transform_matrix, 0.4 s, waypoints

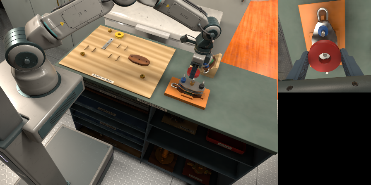R 428 -552 957, -1 0 -100, 100 -4 -1, 56. Base. Camera -315 -535 1585, 62 20 -76, 38 -92 7
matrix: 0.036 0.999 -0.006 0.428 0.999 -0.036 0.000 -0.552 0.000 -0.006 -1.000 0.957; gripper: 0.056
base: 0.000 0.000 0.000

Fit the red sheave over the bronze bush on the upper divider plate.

matrix: 0.036 0.999 -0.003 0.429 0.999 -0.036 -0.004 -0.557 -0.004 -0.003 -1.000 0.947; gripper: 0.046
